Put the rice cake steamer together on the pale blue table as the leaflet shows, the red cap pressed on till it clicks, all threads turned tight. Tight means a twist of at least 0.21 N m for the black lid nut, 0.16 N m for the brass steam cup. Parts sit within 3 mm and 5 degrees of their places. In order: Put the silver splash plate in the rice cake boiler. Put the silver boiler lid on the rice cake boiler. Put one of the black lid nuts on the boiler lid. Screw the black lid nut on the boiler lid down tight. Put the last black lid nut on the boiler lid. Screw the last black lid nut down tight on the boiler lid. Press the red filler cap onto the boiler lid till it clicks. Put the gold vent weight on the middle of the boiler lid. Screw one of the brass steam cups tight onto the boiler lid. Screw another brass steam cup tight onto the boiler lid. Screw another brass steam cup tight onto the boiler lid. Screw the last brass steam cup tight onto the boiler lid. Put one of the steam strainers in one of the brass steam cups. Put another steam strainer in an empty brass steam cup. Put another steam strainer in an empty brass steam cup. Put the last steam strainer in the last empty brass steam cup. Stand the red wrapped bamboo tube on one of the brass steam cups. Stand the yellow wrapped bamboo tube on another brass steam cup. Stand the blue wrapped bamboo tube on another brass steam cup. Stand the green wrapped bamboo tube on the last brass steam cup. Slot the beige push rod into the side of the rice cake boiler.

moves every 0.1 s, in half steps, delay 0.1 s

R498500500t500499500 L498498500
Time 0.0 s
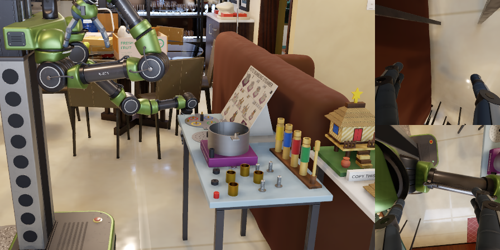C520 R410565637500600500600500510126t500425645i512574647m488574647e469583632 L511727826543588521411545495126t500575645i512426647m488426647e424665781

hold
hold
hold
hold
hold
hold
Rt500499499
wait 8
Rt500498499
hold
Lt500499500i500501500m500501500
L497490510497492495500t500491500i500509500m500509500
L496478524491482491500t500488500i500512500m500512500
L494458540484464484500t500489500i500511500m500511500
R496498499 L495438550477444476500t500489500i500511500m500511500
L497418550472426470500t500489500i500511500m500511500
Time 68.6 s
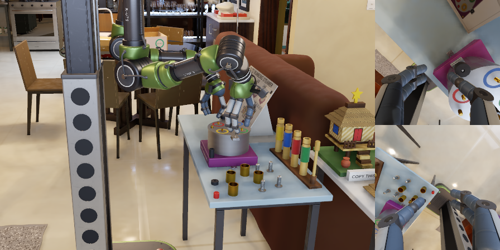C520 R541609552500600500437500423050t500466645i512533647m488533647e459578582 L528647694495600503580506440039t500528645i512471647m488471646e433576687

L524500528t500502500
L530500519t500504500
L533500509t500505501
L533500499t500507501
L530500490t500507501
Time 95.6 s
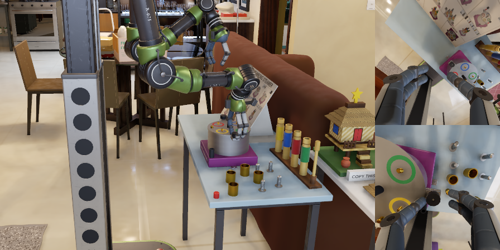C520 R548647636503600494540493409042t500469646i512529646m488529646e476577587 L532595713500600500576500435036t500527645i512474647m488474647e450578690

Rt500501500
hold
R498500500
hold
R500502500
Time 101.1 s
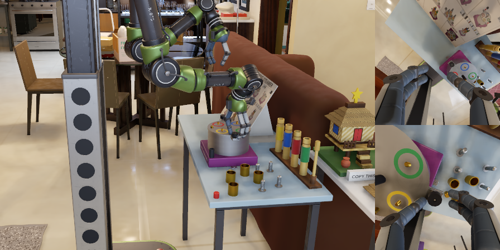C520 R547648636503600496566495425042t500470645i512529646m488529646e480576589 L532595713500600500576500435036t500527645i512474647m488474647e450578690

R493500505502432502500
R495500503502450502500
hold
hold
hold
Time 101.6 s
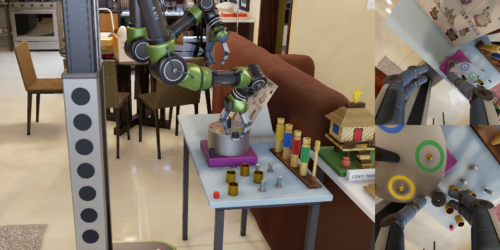C520 R546648637503600499586497450042t500470645i512529646m488529646e484575591 L532595713500600500576500435036t500527645i512474647m488474647e450578690

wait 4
R498498498
hold
R498498498
hold
hold
Rt500505500i500495500m500495500
hold
Rt500505500i500495500m500495500
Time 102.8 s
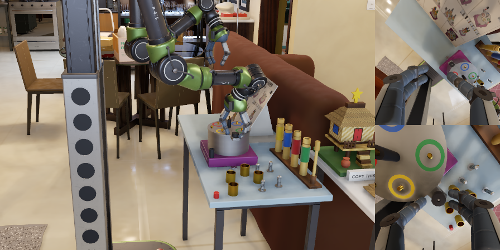C520 R546648637503600498586497450038t500472645i512527646m488527647e484575591 L532595713500600500576500435036t500527645i512474647m488474647e450578690

Rt500505500i500495500m500495500
Rt500505500i500495500m500495500
Rt500505500i500495500m500495500
Rt500505500i500495500m500495500
R498498500500504498500t500505500i500495500m500495500
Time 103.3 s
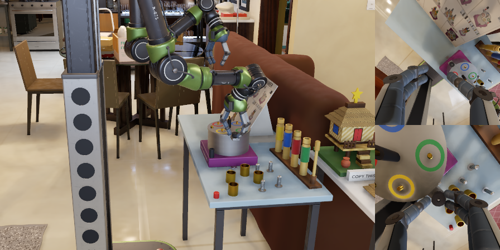C520 R546648637503600498586497450024t500479645i512520646m488520646e484575591 L532595713500600500576500435036t500527645i512474647m488474647e450578690

R498498500500522498500t500501500i500501500m500495500
R498498500500544500500t500505498i500496499m500496499
R500500500500560500500t500515493i500488495m500489495
R500498500500568500500t500519491i500484494m500486494
R500498500500570500500t500517493m500488495
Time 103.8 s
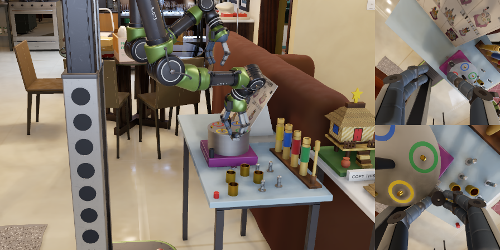C520 R546648637502600497572496430017t500482645i512518646m488516646e480576589 L532595713500600500576500435036t500527645i512474647m488474647e450578690

R500498500500572500500t500519492i500484494m500487495
R500498500500572500500t500521490i500482493m500485494
R500498498500572498500t500523489i500481492m500483493
R500496498500570498500
R500496498500570498500
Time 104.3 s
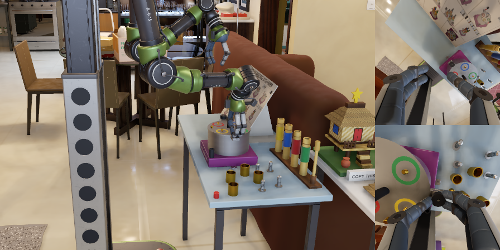C520 R547648638501600496528496404016t500483644i512517646m488515646e473577586 L532595713500600500576500435036t500527645i512474647m488474647e450578690

R500496498500572498500
R500498498500570498500
R500498498500556498500
R498496498500542498500
R498496498500532498500
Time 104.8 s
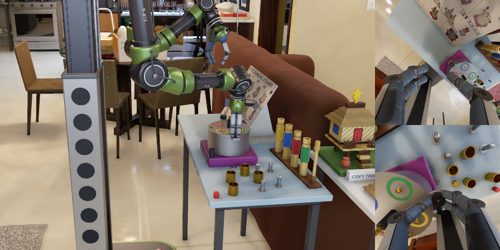C520 R547648638499600496483496402015t500483644i512516646m488515646e468578584 L532595713500600500576500435036t500527645i512474647m488474647e450578690

R498498498500498500500
hold
hold
hold
hold
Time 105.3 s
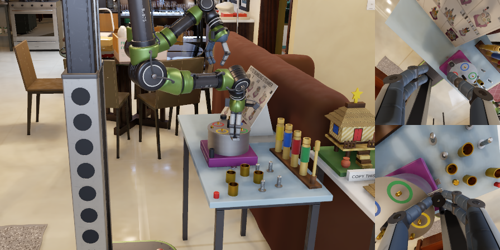C520 R547648638499600496481496402015t500483644i512516646m488515646e468578584 L532595713500600500576500435036t500527645i512474647m488474647e450578690

R498498498500514500500
R498498498500526500500
R498498498500524498500
hold
hold
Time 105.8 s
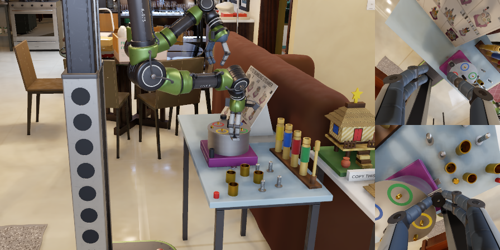C520 R547648638499600496473496404015t500483644i512516646m488516646e467578583 L532595713500600500576500435036t500527645i512474647m488474647e450578690

R498498498500504500500
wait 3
Rt500512496i500491497m500490497
Rt500501500i500499500m500499500
R496498497t500499500i500501500m500501500
Rt500498500i500503500m500502500
Rt500497500i500504500m500503500
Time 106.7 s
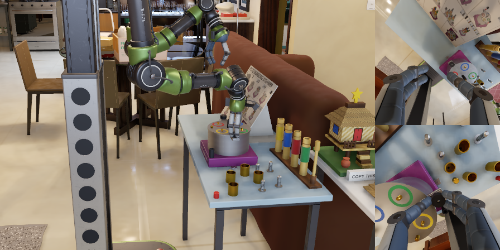C520 R547648638499600496470496405020t500481645i512517646m488517647e467578583 L532595713500600500576500435036t500527645i512474647m488474647e450578690

R498496498t500492500i500509500m500510500
R496482497500502500500t500489500i500510500m500510500
R495466493500504500500t500493500i500507500
R485456480500506500500
R476458460500510500500
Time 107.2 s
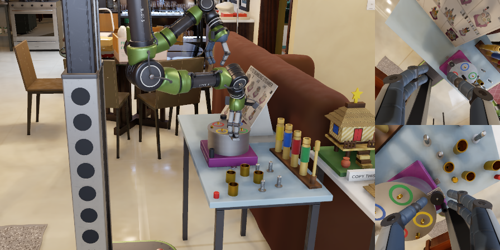C520 R547645637499600496469496405039t500471645i512527646m488527647e466578583 L532595713500600500576500435036t500527645i512474647m488474647e450578690

R464476432500510500500
R459498407500512500500
R458522391500510500500
R461538383498508500500
R465550384
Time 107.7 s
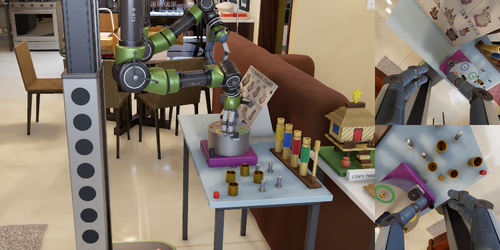C520 R540642623499600497462497408041t500470645i512528646m488528647e454578577 L532595713500600500576500435036t500527645i512474647m488474647e450578690

R467558384
R469562384
R469564384
R468564386498502500500
R468564388
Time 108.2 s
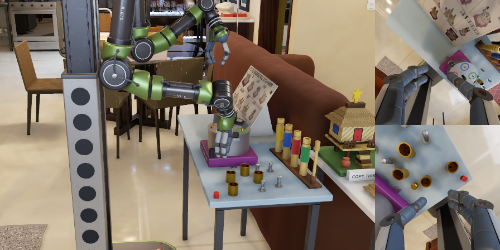C520 R534654599499600497460496408041t500470645i512528646m488528647e444576579 L532595713500600500576500435036t500527645i512474647m488474647e450578690

R469562396498502502500
R469560410498502502500
R477554438
R485546465498502500500
R494530485498502500500
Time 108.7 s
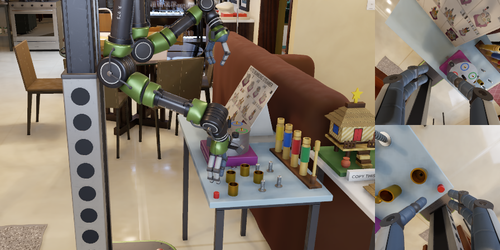C520 R527667579498600497459496409041t500470645i512528646m488528647e444576585 L532595713500600500576500435036t500527645i512474647m488474647e450578690

hold
hold
hold
hold
R498510500t500504500i500496500m500495500
R498520500
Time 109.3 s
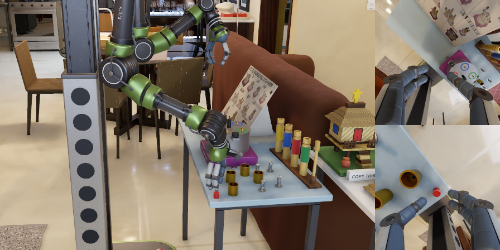C520 R527671577498600496458495409040t500470645i512528646m488528647e446577585 L532595713500600500576500435036t500527645i512474647m488474647e450578690

R498534500t500504500i500496500m500495500
R500542500t500504500i500496500m500495500
R500540500t500504500i500496500m500495500
R498532500t500504500i500496500m500495500
R498520500t500504500i500496500m500495500
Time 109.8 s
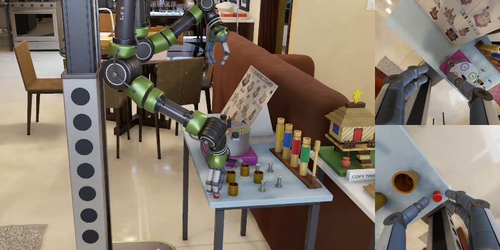C520 R527678577498600496458495409027t500477645i512522646m488520647e450577584 L532595713500600500576500435036t500527645i512474647m488474647e450578690

Rt500504500i500496500m500495500
Rt500504500i500496500m500495500
Rt500504500i500496500m500495500
Rt500504500i500496500m500495500
Rt500504500i500496500m500495500
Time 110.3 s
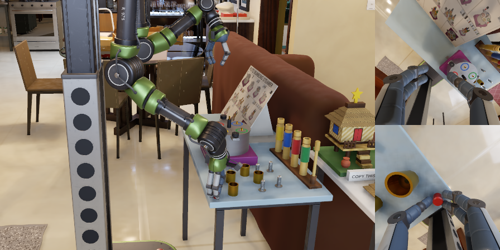C520 R527680577498600496458495409016t500482645i512517646m488514647e450577584 L532595713500600500576500435036t500527645i512474647m488474647e450578690

Rt500499500i500496500m500500499
Ri500496500m500500499
Rt500501500i500501500m500498499
Rt500507498i500498499m500494499
Rt500511497i500495498m500492498
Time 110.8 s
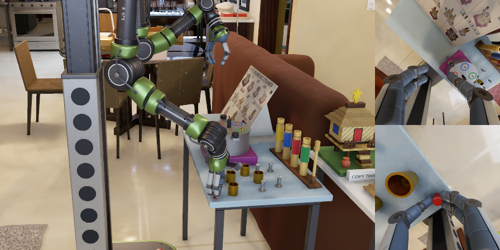C520 R527680577498600496458495409013t500482645i512513647m488513646e450577584 L532595713500600500576500435036t500527645i512474647m488474647e450578690

Rm500492497
Ri500494498m500491497
hold
R498490502500498500500t500508497i500494498
R497474506500494500500
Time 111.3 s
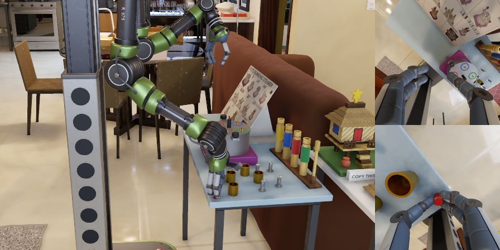C520 R527680577498600496458495409010t500485645i512513646m488512647e450577584 L532595713500600500576500435036t500527645i512474647m488474647e450578690

R496456526500484500500m500490496
R496444554500472500500t500509496i500493497
R496438584502458500500
R496434607502448500500t500510496
R496434621502442500500t500511496i500492497m500488495
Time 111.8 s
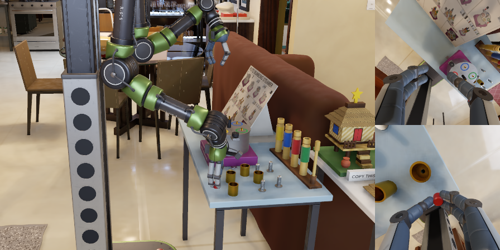C520 R527670587499600495475495403010t500485645i512512646m488512647e445577582 L532595713500600500576500435036t500527645i512474647m488474647e450578690

R493436628502438500500
R493436630502438500500
R493436630504436501500
R494438633504436501500
R494438633504436501500
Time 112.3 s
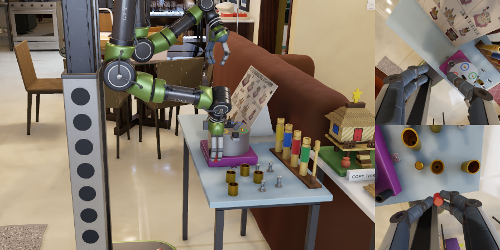C520 R526657613501600495519495402009t500485645i512512646m488512647e450577577 L532595713500600500576500435036t500527645i512474647m488474647e450578690

R494440633502438502500
R494440635502438502500
R496442635500440502500
R494446635502440500500
R495456627502446500500
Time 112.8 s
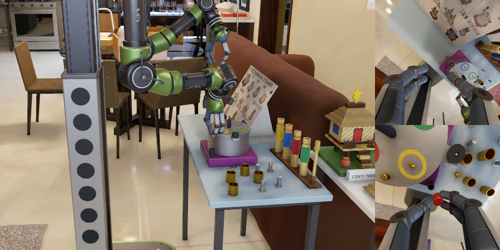C520 R526645641503600496559495420009t500485645i512512646m488512647e465578583 L532595713500600500576500435036t500527645i512474647m488474647e450578690

R493472614502452500500
R495492586500464502500
R496514554500476502500
R496522526
R497518510
